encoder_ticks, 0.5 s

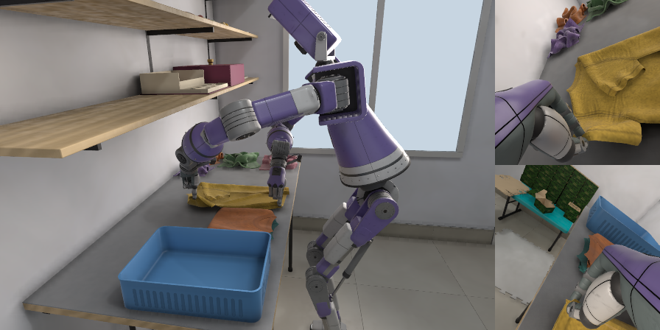R joints 69 31 -100 123 30 -43 15, 231 82 32, 0 11 -99, 6 99 11, 0, tips 16 40 123, 18 55 124, 6 45 63, -10 43 56. L joints 105 42 -112 80 112 -31 -40, 552 149 74, -1 4 -100, -47 88 4, 0, tips 16 -40 123, 17 -55 124, 7 -45 63, -10 -43 56. Torso joints 453. Base. Camera 112 1211 569, 20 -93 -32, -98 -20 -3
2836,2404,912,3446,2388,1560,2223,0,16,40,123,18,55,124,6,45,63,-10,43,56,3242,2522,774,2954,3325,1694,1597,0,16,-40,123,17,-55,124,7,-45,63,-10,-43,56,453,0,0,2048

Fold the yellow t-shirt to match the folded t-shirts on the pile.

2841,2427,903,3459,2373,1594,2230,0,17,50,119,19,43,119,6,44,63,-10,42,56,3280,2500,753,2977,3295,1683,1665,0,17,-53,118,19,-43,120,7,-45,63,-10,-42,56,453,0,0,2048
